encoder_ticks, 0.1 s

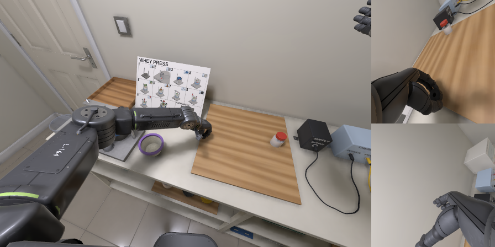R joints 0 123 25 129 -129 63 14, 518 -313 1443, 96 29 0, 28 -90 -33, 81, tips 13 -10 103, 18 89 104, 3 90 105, -11 90 102, -24 88 86. L joints 75 14 -103 74 66 -34 20, 560 -63 917, 0 0 -100, -61 79 0, 22, tips 13 -21 104, 20 -55 105, 6 -56 105, -8 -34 51, -18 -33 46. Torso joints 826. Base. Camera 132 1 1493, 66 4 -75, 5 -100 0
2051,3450,2331,3512,582,2764,2209,81,13,-10,103,18,89,104,3,90,105,-11,90,102,-24,88,86,2897,2202,875,2890,2802,1657,2279,22,13,-21,104,20,-55,105,6,-56,105,-8,-34,51,-18,-33,46,826,0,0,2048

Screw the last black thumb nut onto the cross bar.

2052,3451,2331,3512,583,2764,2209,81,13,-10,103,18,89,104,3,90,105,-11,90,102,-24,88,86,2958,2316,889,3036,2737,1583,2435,7,14,-34,101,19,-49,104,5,-49,103,-8,-34,49,-18,-34,44,826,0,0,2048
